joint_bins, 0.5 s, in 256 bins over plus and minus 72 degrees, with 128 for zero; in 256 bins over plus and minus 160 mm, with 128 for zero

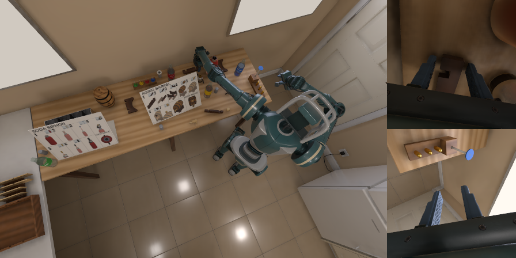R joints 106 -11 -69 96 -108 91 -55, 344 204 340, 46 40 -79, 17 83 53, 34. L joints 47 92 -84 40 -59 68 -84, 193 788 15, 0 0 -100, -44 -90 0, 52. Torso joints 354. Base. Camera -608 211 1380, 26 15 -95, 69 -72 7

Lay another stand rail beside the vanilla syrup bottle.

128 128 128 128 128 128 128 78 128 128 128 128 129 128 128 29 128 128 128 128
